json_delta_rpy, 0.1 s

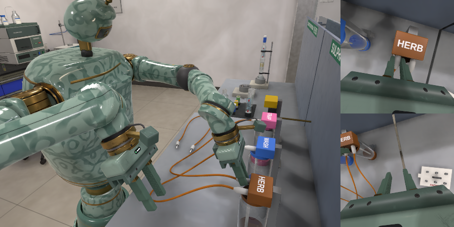R 461 -307 295, 45 1 -89, 0 -100 -1, 32. L 609 -81 207, 39 0 -92, 1 -100 0, 15. Base. Camera 648 -618 643, -38 83 -42, 92 40 -5

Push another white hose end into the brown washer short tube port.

{"left": {"position": {"x": 1.1, "y": 0.4, "z": 1.0}, "grip": 0.29}}
